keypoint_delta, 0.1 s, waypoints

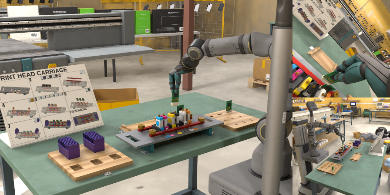R 113 370 1473, -3 100 9, -53 -9 84, 0, tips 12 34 105, 22 42 105, 4 44 106. Base. Camera 1390, 0 26 97, 100 1 0

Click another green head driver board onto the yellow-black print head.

R475550488499500498494499506t502519492i497492496m500491495 B499500500
